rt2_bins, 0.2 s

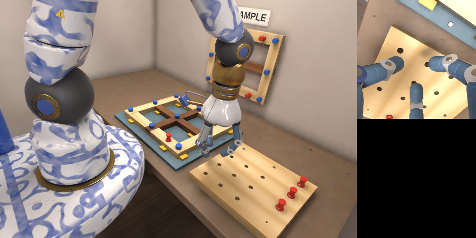R 343 -152 935, -1 1 -100, 100 -1 -1, 36, tips 0 -26 146, 23 13 146, -23 13 146. Base. Camera -27 -411 1276, 59 63 -51, 75 -65 6

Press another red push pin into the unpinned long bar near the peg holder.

0 134 93 128 128 127 128 191 128 128 128 128 128 128 128 128 128 128 128 128
